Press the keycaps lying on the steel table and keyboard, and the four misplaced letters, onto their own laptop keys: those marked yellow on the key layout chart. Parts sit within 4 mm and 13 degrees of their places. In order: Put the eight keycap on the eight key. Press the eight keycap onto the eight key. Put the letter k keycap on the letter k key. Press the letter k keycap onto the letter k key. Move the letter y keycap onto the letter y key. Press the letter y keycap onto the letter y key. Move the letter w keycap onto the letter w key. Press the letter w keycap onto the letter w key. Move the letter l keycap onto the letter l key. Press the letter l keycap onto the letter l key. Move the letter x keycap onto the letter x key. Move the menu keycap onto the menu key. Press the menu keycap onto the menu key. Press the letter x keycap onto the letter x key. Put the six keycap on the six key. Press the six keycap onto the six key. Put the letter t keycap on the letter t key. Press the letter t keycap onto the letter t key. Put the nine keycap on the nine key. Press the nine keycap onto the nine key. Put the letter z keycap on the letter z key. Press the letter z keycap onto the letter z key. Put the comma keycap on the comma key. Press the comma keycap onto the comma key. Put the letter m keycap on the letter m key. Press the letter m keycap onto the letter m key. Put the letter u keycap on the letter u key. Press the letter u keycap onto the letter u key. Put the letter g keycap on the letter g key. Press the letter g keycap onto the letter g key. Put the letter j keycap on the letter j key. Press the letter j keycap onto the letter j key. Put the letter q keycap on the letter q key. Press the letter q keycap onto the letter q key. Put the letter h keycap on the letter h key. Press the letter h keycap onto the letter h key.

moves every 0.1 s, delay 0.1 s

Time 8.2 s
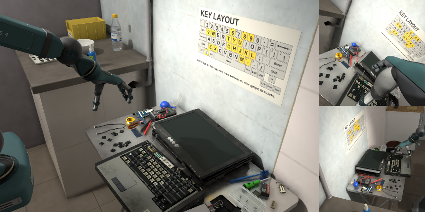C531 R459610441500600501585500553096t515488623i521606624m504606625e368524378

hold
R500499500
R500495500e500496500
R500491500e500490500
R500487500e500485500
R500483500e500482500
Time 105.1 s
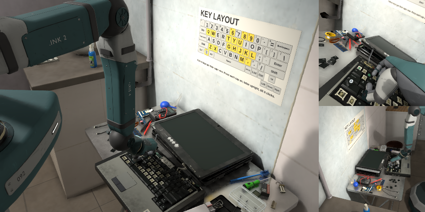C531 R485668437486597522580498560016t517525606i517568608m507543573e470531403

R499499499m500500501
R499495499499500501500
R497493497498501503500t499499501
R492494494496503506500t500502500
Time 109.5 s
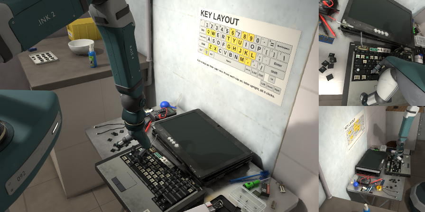C531 R471656429440580504580560496044t514507621i515588622m507543574e465512401

hold
hold
hold
hold
R499504500
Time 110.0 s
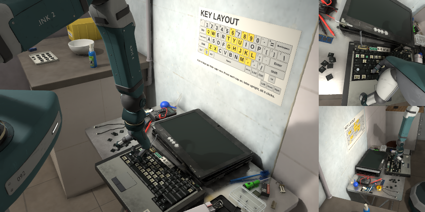C531 R471656429440580503580560496045t515506621i515588622m507543574e465512402

R498507500
R498507501
R499505500
R499502500
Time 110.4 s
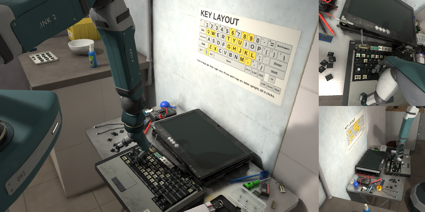C531 R471658429440580503580560496045t515506621i515588622m507543574e465514402

hold
hold
R500500500
hold
hold
R500501500
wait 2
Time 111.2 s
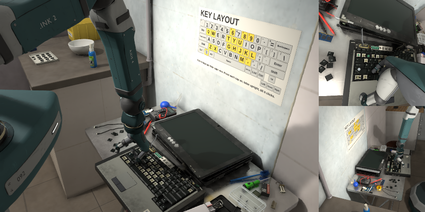C531 R471659429440580503580560496045t515506621i515588622m507543574e465515403

hold
R499500500
hold
R499500501
hold
Ri501501500
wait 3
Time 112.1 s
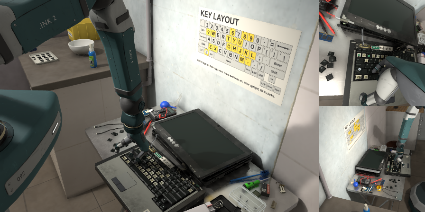C531 R470659430440580504580560496045t515506621i515588622m507543574e465515403

R499500501
hold
R500499500
Ri501499500
R500499500
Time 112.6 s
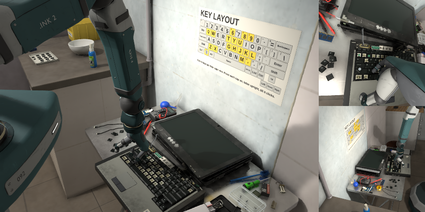C531 R470659430440580504580560496045t515506621i515589622m507543574e464515403

R500498500i500499500
R500497501
hold
hold
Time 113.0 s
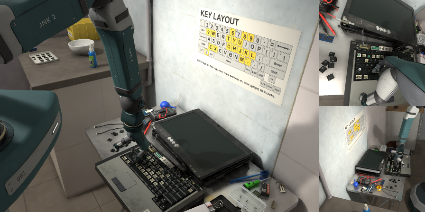C531 R470658430440580504580560496045t515506621i515588622m507543574e464514403

R500501499
R500502499
Ri500499500
hold
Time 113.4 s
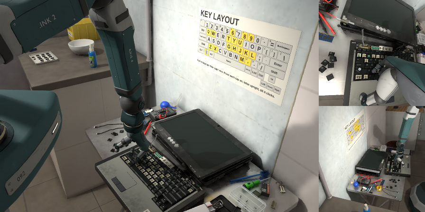C531 R470658430440580503580560496045t515506621i515588622m507543574e464515403

R501500499
R501500498
R501499498
R501497498
